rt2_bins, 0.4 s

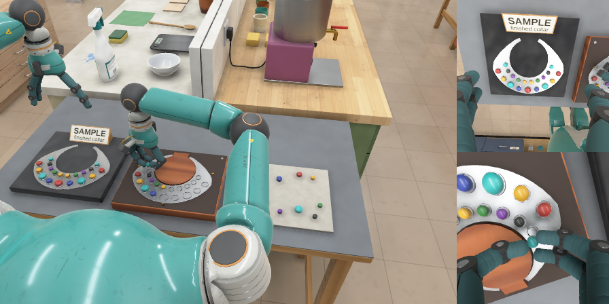R 468 71 52, 0 0 -100, 39 92 0, 6, tips 0 -13 129, 12 11 131, -12 8 130. L 500 304 231, 0 0 -100, 0 -100 0, 126, tips 0 75 145, 12 -74 147, -12 -74 147. Base. Camera -206 -265 757, 73 11 -67, 15 -99 0

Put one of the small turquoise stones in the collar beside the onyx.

0 128 129 125 128 128 128 247 128 128 128 128 128 128 128 128 128 128 128 128 128 128 128 0 128 128 128 128 128 128 128 128 128 128 128 128
